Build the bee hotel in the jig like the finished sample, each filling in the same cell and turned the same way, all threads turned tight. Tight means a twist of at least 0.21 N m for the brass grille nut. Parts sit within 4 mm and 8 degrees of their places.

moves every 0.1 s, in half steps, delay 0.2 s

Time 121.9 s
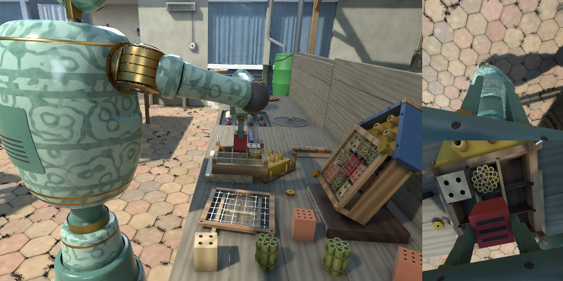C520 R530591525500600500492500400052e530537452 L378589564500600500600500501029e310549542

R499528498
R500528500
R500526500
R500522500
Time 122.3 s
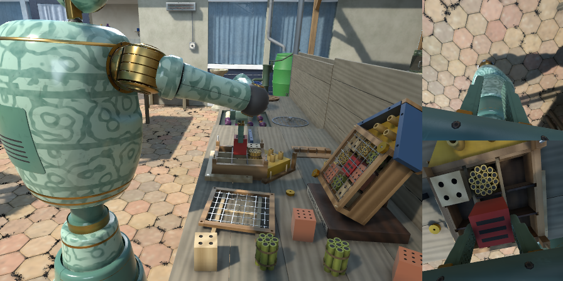C520 R530597525500600500492500400052e529540452 L378589564500600500600500501029e310549542

R499526498
R499532498
R499538498
R499538498
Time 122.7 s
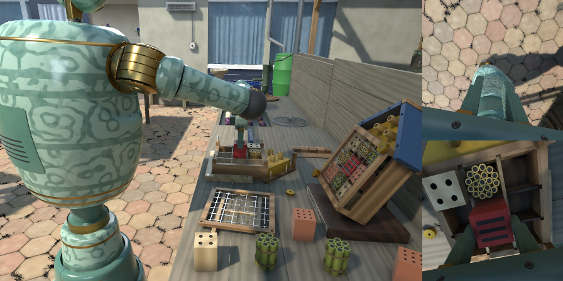C520 R530603525500600500492500400052e528543452 L378589564500600500600500501029e310549542

R500530500
R500520500
hold
hold
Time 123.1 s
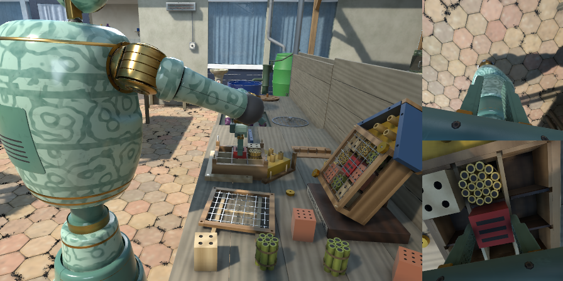C520 R530610525500600500492500400052e527546452 L378589564500600500600500501029e310549542

R499500498500500500510
R499500498500500500508
R500500500
hold
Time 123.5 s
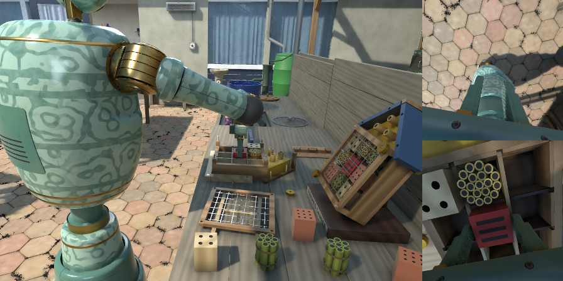C520 R530610525500600500492500400060e527546452 L378589564500600500600500501029e310549542

R500496500
R500478500
R501456497
R503436486
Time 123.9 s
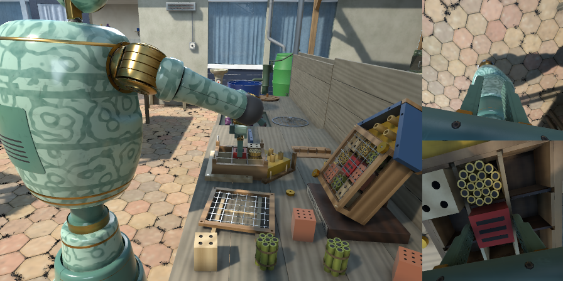C520 R530608525500600500492500400060e527545452 L378589564500600500600500501029e310549542

R508432468499500498500
R517452439499502496500
R524482410498502494516
R528498393498502494500
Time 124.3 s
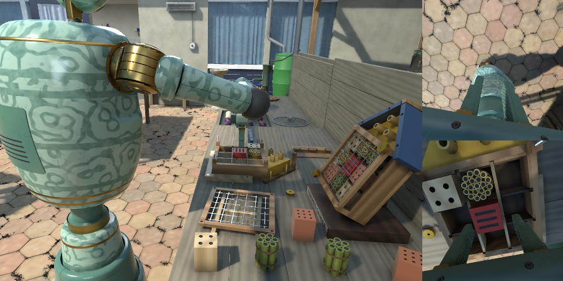C520 R532596518502600500491501400060e532539445 L378589564500600500600500501029e310549542

R529500392498502494500
R529500392498502494500
R529500392498502494500
R529498392497502495500
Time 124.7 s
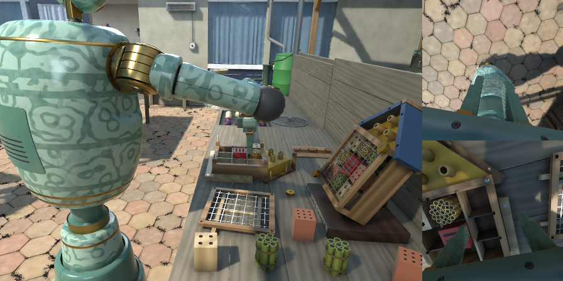C520 R538596496507600500490501400076e536535423 L378589564500600500600500501029e310549542

R528498393497502495500
R529498395498502494500
R529498395498502494500
R529498395498502494500
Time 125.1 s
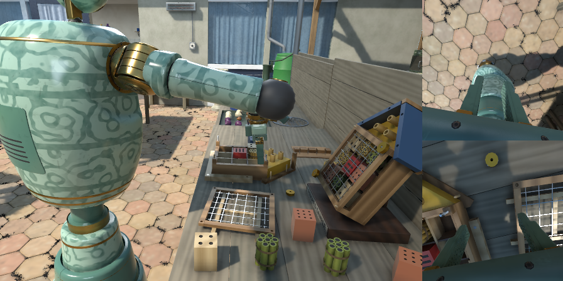C520 R545596473512599499489500401076e534527402 L378589564500600500600500501029e310549542

R529498395498502494500
R529498395498502494500
R529498395498502494500
R528498393498502494500
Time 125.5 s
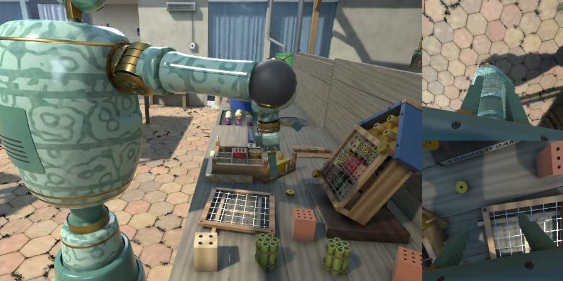C520 R552595447517598498487500401076e527515385 L378589564500600500600500501029e310549542

R527498396498502494500
R528498400498502494500
R526498409498502494500
R519498427498502494500
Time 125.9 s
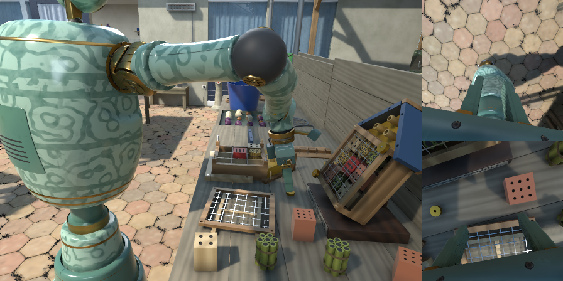C520 R557595428521598497486500401076e518503374 L378589564500600500600500501029e310549542

R513498451
R507500474
hold
hold
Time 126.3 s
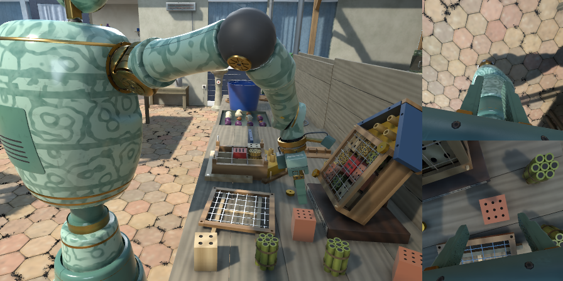C520 R561595417524597497485500401076e514498371 L378589564500600500600500501029e310549542

hold
hold
hold
R498500501
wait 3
R506520498
R513542498
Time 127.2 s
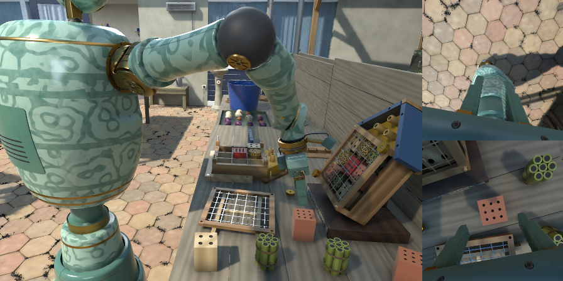C520 R560595417524597496485500401076e514498371 L378589564500600500600500501029e310549542

R517558496
R515564497500502500500
R508556497
R502540499
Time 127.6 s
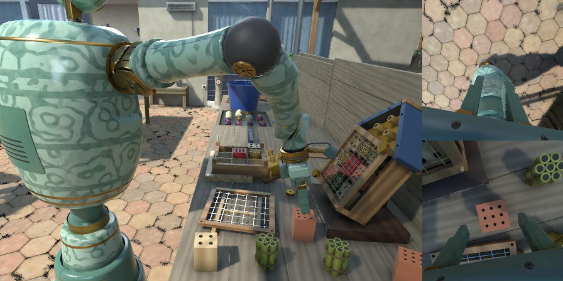C520 R563605416523597496485500401076e519504375 L378589564500600500600500501029e310549542

R500520500
hold
hold
hold
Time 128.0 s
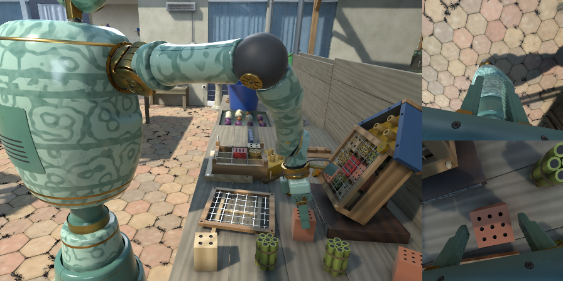C520 R564613416524597496484500401076e521507377 L378589564500600500600500501029e310549542

hold
R499500498500500500460
R499496498500500500460
R500482500500500500460
R500462500500500500490e485486484
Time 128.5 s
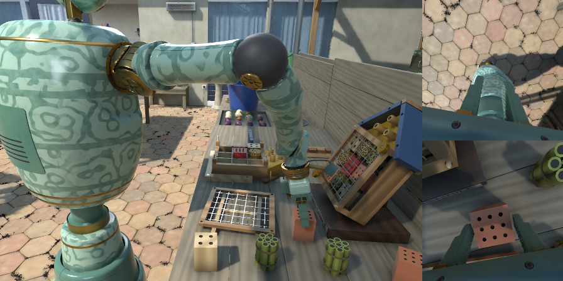C520 R564612416523597496484500401052e521507377 L378589564500600500600500501029e310549542

R498436501500500500490
R498416501502500499490
R498402501499498498500
R496398508499496498500
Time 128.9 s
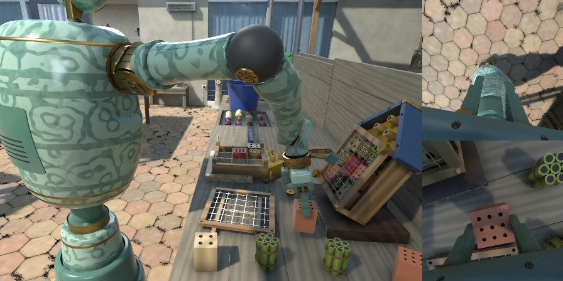C520 R564600416524597496484500401052e516502373 L378589564500600500600500501029e310549542

R489414531500486500500e477480484
R483440554500472500500e494498494
R479468569500466500500
R475490574500464500500
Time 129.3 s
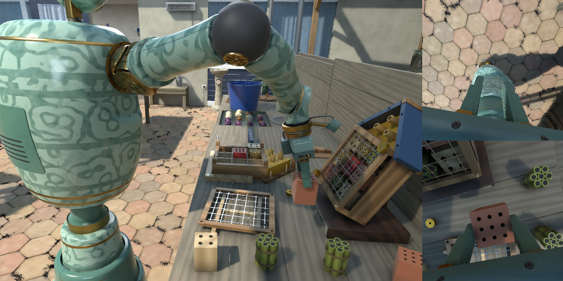C520 R562583422524597498495500400052e512496369 L378588564500600500600500501029e310549542

R473498575502462499500
R473498575503462501500
R472498574501464502500
R472498574500464500500
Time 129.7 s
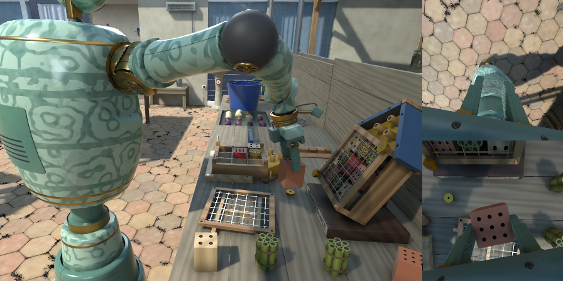C520 R556582438524597506523500403052e517500373 L378589564500600500600500501029e310549542

R472498574500464500500
R472498574500462500500
R472498574500462500500
R472498574500464500500
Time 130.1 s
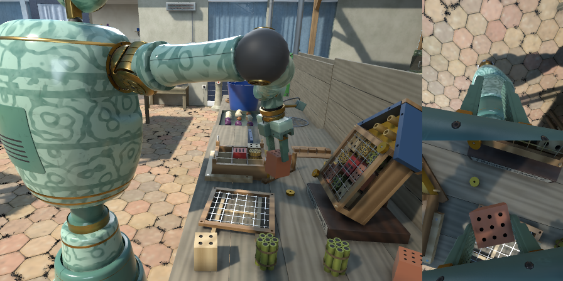C520 R550582454521597511548500413052e523507380 L378589564500600500600500501029e310549542

R472498574503464501500
R472498574503464501500
R472498571500464500500
R474496573500464500500
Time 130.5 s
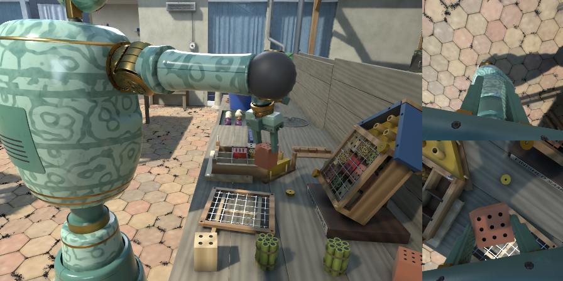C520 R543582472516597518573500431052e529517389 L378589564500600500600500501029e310549542

R472496574502462499500
R471498572502462499500
R471498572500464500500
R471498572500464500500e514530568
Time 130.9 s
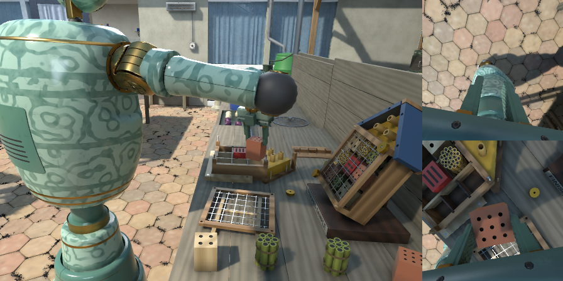C520 R538582485512597521587500451052e534526401 L378589564500600500600500501029e310549542

R471498572501464502500
R472498571503464501500
R474510565502466499500
R476524554500470500500
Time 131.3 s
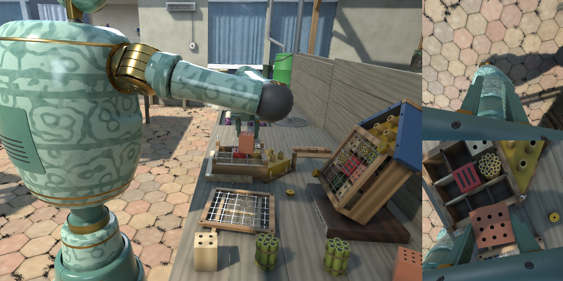C520 R532582501505597524597500477052e536533416 L378589564500600500600500501029e310549542

R484534534500482500500
R493536514502492499500
R498522501
hold
